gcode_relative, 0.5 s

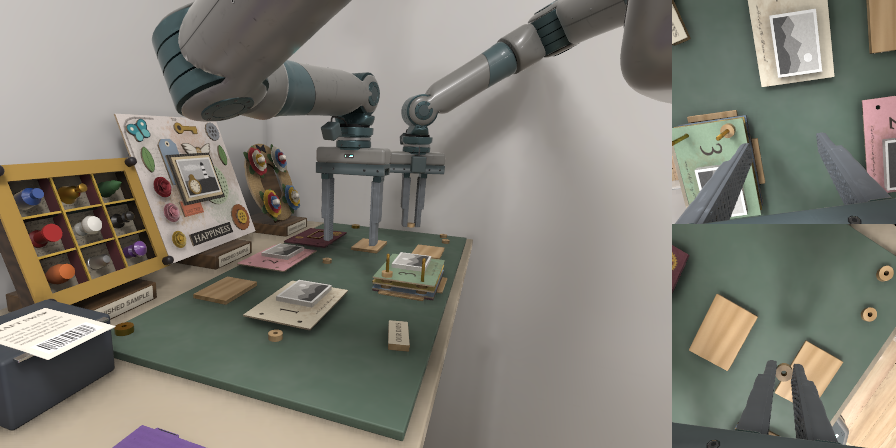R 606 -334 86, 1 0 -100, -70 -72 -1, 19. L 558 -70 100, -1 0 -100, 91 42 -1, 78. Base. Camera 37 489 295, 69 -69 -22, -70 -71 3

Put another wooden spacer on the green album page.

T1 G91 G1 X-73.8 Y87.3 Z11.0 A-0.2 B0.2 C-8.5 S13.1
T2 G91 G1 X107.6 Y19.0 Z-24.0
